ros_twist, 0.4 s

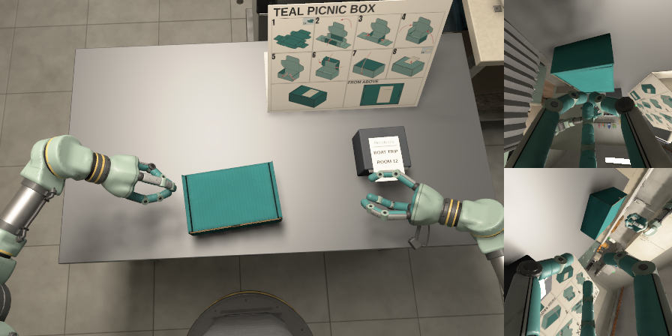R 516 -322 131, 38 86 -35, 15 32 94, 52, tips 0 -33 146, 30 17 146, -29 17 147. L 554 146 155, -14 -71 -69, 92 17 -36, 5, tips 0 10 147, 9 -5 147, -10 -6 147. Base. Camera 362 -37 1016, 25 -1 -97, -6 -100 0

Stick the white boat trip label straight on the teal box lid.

right_twist: {linear: {x: 0.004, y: -0.157, z: 0.014}, angular: {x: 0.47, y: 0.26, z: -0.49}}
right_gripper: {position: 0.034}
right_thumb: {thumb_x: 0.000, thumb_y: 0.014, thumb_z: 0.000}
right_index: {index_x: -0.012, index_y: -0.006, index_z: 0.000}
right_middle: {middle_x: 0.012, middle_y: -0.006, middle_z: 0.000}
left_twist: {linear: {x: 0.002, y: 0.001, z: 0.001}, angular: {x: 0.00, y: 0.00, z: 0.00}}
left_gripper: {position: 0.000}
left_thumb: {thumb_x: 0.000, thumb_y: -0.011, thumb_z: 0.000}
left_index: {index_x: -0.007, index_y: 0.004, index_z: -0.002}
left_middle: {middle_x: 0.013, middle_y: 0.009, middle_z: 0.001}
cmd_vel: {linear: {x: 0.000, y: 0.000}, angular: {z: 0.000}}
